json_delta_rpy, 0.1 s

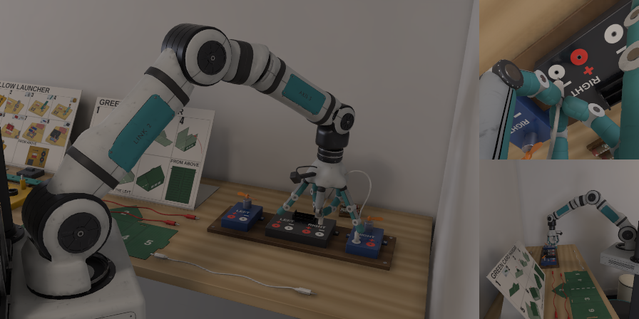R 656 171 89, -3 4 -100, 69 73 1, 6, tips 0 -11 133, 95 -31 143, 7 8 132, -7 9 133, -100 -33 140. Base. Camera 42 -788 617, 36 87 -33, 93 -37 3

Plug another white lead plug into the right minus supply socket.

{"arm": {"position": {"x": 0.1, "y": -0.3, "z": -2.9}, "rotation": {"roll": -0.3, "pitch": -0.2, "yaw": 0.0}, "grip": 0.00}}
